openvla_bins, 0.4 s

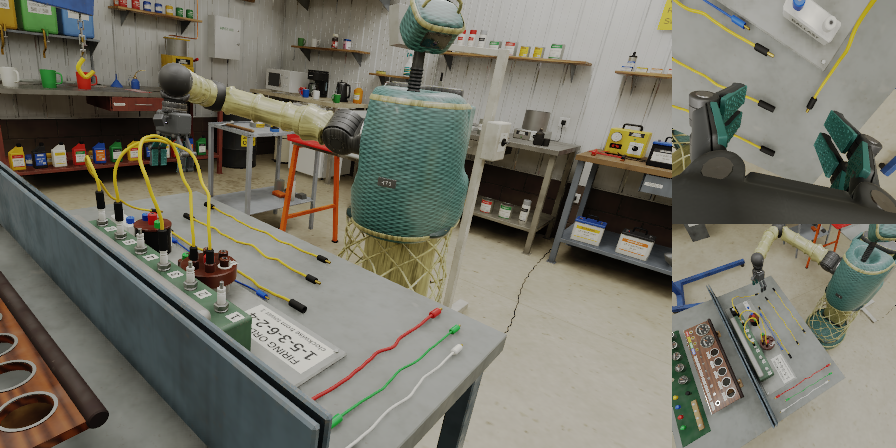R -461 -164 1198, -14 96 25, -88 -24 40, 91. Base. Camera 467, 11 -93 -34

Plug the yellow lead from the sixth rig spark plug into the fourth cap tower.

127 138 157 142 135 122 217 128 128 128
